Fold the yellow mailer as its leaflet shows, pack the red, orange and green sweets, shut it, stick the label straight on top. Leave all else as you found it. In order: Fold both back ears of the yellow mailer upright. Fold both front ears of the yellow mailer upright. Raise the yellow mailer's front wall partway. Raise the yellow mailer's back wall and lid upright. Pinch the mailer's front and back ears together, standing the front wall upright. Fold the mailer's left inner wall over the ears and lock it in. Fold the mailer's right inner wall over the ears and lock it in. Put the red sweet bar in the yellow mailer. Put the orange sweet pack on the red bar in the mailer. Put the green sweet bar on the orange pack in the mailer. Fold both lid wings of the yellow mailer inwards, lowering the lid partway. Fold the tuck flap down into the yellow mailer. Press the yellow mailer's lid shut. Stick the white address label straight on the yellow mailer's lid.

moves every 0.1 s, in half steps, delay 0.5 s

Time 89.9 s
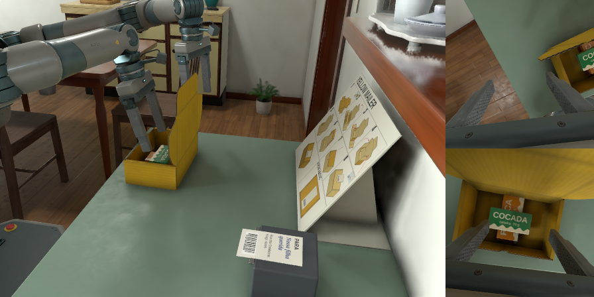C527 R457613475526596496485500401099e393553407 L483602533511599498452503412100e423552599

R506468381499482513500
R534464395499480512500
R560462414497480508500
R562470442497484503500
R541480469
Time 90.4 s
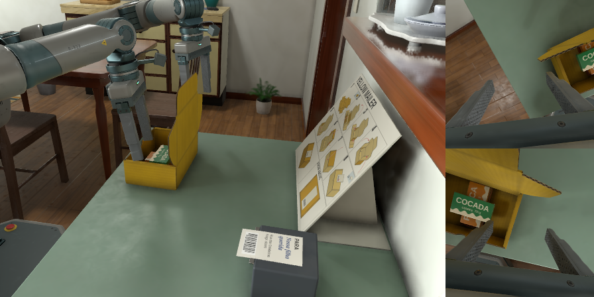C527 R454607450516599498498498400100e384553392 L483602532511599498452503412100e423552599

hold
hold
hold
hold
hold
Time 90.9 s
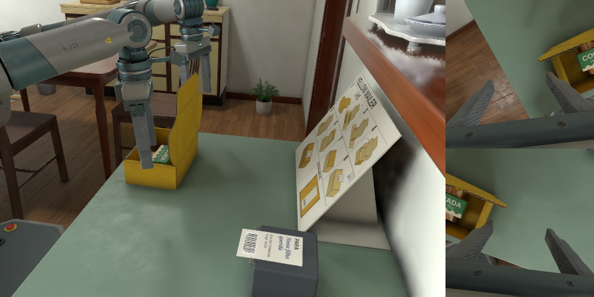C527 R463601434510600499511498401100e384552393 L483602533511599498452503412100e423552599

hold
R501498502
hold
R501500502
hold
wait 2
